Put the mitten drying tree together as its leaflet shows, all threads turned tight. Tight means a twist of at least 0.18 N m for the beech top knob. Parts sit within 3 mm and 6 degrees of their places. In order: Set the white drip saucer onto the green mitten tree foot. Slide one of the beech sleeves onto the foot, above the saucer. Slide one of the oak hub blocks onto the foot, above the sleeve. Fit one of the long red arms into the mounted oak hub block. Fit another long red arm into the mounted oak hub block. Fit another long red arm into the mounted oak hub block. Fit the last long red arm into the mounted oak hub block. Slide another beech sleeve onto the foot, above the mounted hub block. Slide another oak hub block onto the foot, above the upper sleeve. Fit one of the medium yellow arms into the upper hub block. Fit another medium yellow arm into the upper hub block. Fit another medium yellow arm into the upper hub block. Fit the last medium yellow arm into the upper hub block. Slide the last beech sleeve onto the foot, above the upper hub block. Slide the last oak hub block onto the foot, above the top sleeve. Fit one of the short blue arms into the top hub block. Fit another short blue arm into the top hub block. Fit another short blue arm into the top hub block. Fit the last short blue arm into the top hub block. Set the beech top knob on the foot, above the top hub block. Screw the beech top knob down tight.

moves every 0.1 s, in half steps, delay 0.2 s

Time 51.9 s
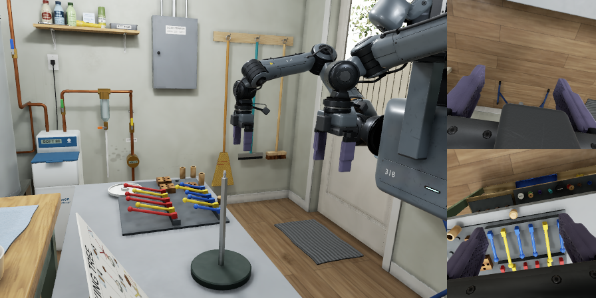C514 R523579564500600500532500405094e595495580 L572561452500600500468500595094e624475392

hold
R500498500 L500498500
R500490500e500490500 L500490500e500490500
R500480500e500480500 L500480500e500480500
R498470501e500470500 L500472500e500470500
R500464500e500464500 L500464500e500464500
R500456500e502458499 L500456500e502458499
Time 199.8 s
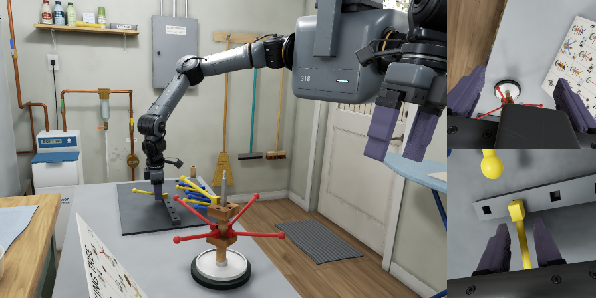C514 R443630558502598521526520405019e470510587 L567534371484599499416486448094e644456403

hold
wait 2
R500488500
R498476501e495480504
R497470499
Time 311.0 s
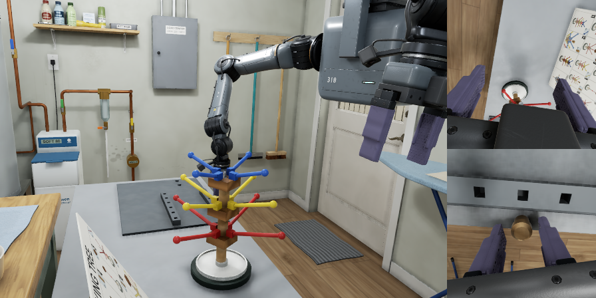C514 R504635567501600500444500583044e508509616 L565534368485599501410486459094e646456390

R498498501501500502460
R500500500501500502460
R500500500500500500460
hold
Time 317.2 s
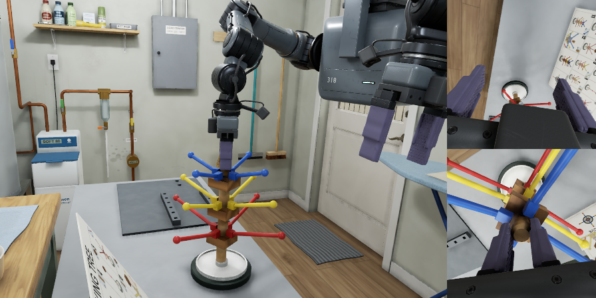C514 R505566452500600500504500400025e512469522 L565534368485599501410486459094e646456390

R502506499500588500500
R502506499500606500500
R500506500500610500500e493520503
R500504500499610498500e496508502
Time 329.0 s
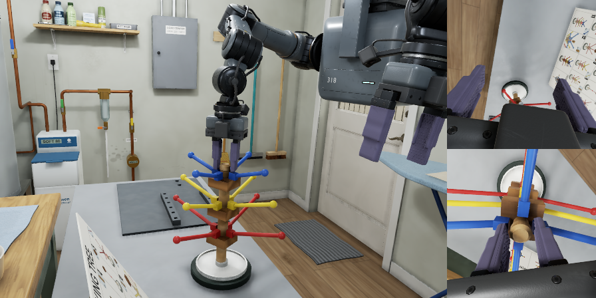C514 R506567452500600500599500489034e512470522 L565534368485599501410486459094e646456390

R500498500500392500500e517468493
R500498500500390500500
R498500501500392500500e511480495
R500500500500392500500e504494498
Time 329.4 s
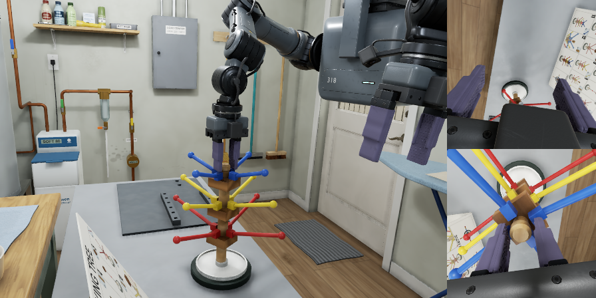C514 R505566452500600500568500574034e515464520 L565534368485599501410486459094e646456390

R500500500500392500500e500498500
R500500500500392500500e500498500
R500500500500390500500e500500500
R500500500500390500500e498504501
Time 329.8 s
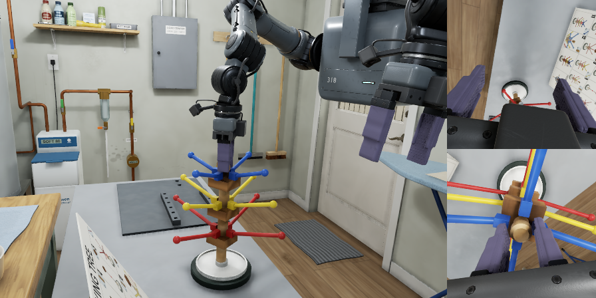C514 R505567452500600500491500600034e516463520 L565534368485599501410486459094e646456390

R500500500500392500500e498502501
R499500498500392500500e500500500
R500500500500390500500e502498499
R500500500500390500500e500500500
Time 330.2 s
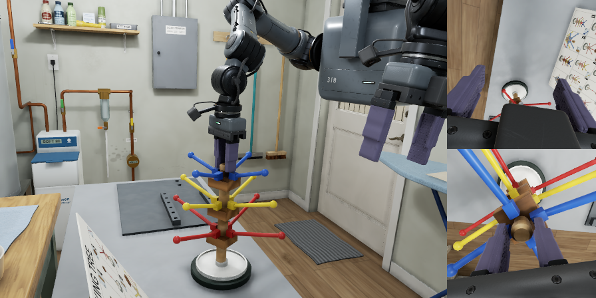C514 R506567452500600500420500561034e516463520 L565534368485599501410486459094e646456390

R500500500500392500500e500498500
R500500500500392500500e498502501
R500500500500392500500e500500500
R500500500500392500500e502498499
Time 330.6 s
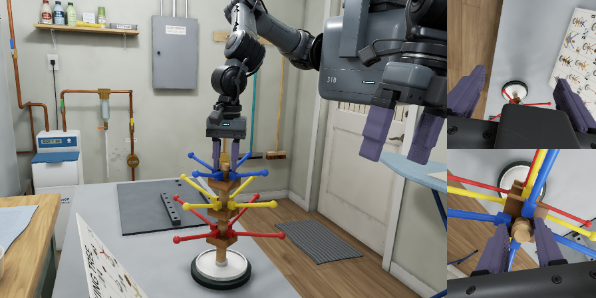C514 R506567452500600500400500492034e516463520 L565534368485599501410486459094e646456390

R500498500500390500500e500500500
R500500500500390500500e500500500
R500500500500392500500e504494498
R500500500500392500500
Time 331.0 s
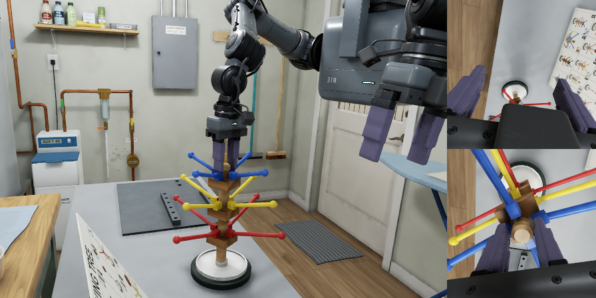C514 R505566452500600500439500421034e516463520 L565534368485599501410486459094e646456390

R500500500500398500466
R500500500500436500500
hold
R498500501500498500500
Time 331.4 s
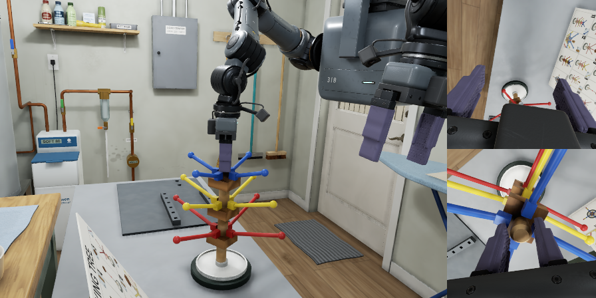C514 R506567452500600500504500400034e519459519 L565534368485599501410486459094e646456390

hold
hold
R500500500500508500500
R500500500500546500500
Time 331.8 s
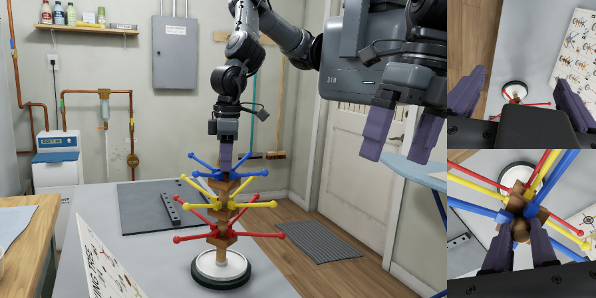C514 R506567452500600500503500400025e519459519 L565534368485599501410486459094e646456390

R500500500500588500500
R500500500500606500500
R500500500500608500500
R500500500500608500500
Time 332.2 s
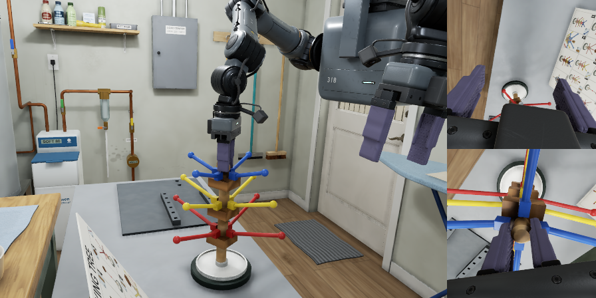C514 R505567452500600500442500419025e516463520 L565534368485599501410486459094e646456390

R500500500500608500500
R500500500500610500500
R500500500500610500500
R500500500500608500500
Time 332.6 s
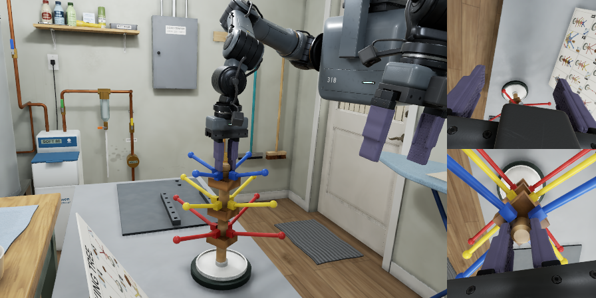C514 R505567452500600500402500478025e512470522 L565534368485599501410486459094e646456390

R501500502500608500500e492520506
R501500502500610500500e495508504
R503500501500610500500e499498503
R503500501500608500500e499498503
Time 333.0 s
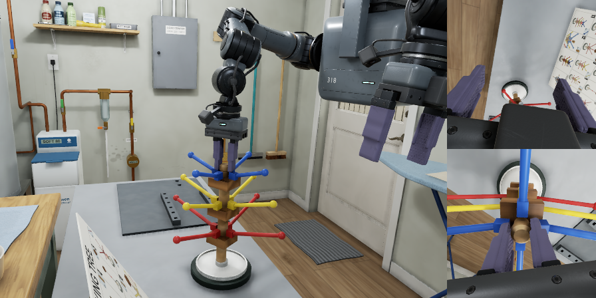C514 R505567452500600500418500558025e511475522 L565534368485599501410486459094e646456390

R503500501500608500500e500500500
R503500501500608500500e500498500
R502500499500608500500e499500503
R502500499500608500500e502496499
